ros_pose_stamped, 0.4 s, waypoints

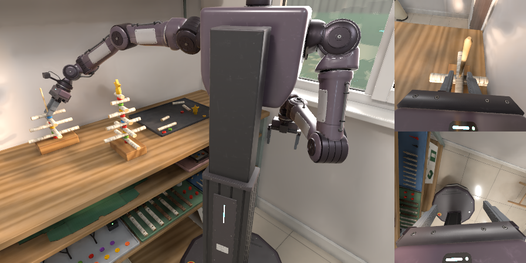R 307 -105 23, 0 0 -100, 0 -100 0, 110. L -111 876 173, -62 25 -74, 37 93 0, 31. Base. Camera -751 -184 611, 80 39 -47, 43 -90 -1
right_pose: {position: {x: 0.3073, y: -0.1051, z: 0.0227}, orientation: {x: 1.000, y: 0.000, z: -0.001, w: 0.001}}
right_gripper: {position: 0.1100}
left_pose: {position: {x: -0.1107, y: 0.8756, z: 0.1733}, orientation: {x: -0.175, y: -0.917, z: -0.068, w: 0.352}}
left_gripper: {position: 0.0311}
base: {forward: 0.0000, left: 0.0000, turn_left: 0.000}

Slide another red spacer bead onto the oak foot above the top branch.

right_pose: {position: {x: 0.3073, y: -0.1055, z: 0.0227}, orientation: {x: 1.000, y: 0.000, z: -0.001, w: 0.000}}
left_pose: {position: {x: -0.0472, y: 0.8148, z: 0.2218}, orientation: {x: -0.105, y: -0.941, z: -0.035, w: 0.321}}
base: {forward: 0.0000, left: -0.0001, turn_left: 0.000}
